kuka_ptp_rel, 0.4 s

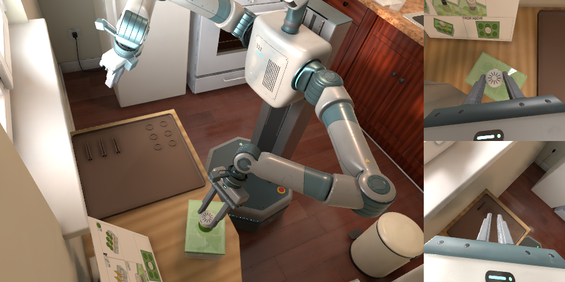R joints 121 10 -109 70 -79 102 117, 707 -119 364, 18 -39 -90, -90 -44 1, 17. L joints 90 64 -92 121 -114 76 63, 615 358 124, 43 3 -90, 6 -100 0, 50. Torso joints 615. Base. Camera 946 699 1041, -43 -50 -75, -83 55 11

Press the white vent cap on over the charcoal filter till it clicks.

L: PTP_REL {A1 -0.95, A2 0.27, A3 -0.20, A4 0.23, A5 -1.16, A6 -1.05, A7 0.47}
L: GRIP(40.3)
